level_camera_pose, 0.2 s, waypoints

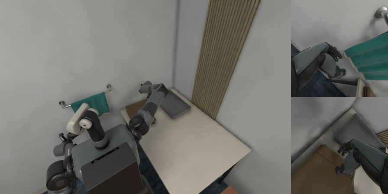R -28 965 1076, -32 92 -23, 77 39 50, 52, tips 10 21 122, 27 89 125, 6 89 125, -16 89 121. L -599 872 665, 52 24 82, 81 -44 -39, 40, tips 17 -19 124, 26 -75 125, 6 -75 125, -15 -76 121. Base. Camera 1034, -5 64 76, 100 8 0
R493741519468592477577539550052t500500500i500500500m500500500r500500500 L350718416552524582581456461040t500500500i500500500m500500500r500500500 B500500500

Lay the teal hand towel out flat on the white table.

R494737520471594480578535551052
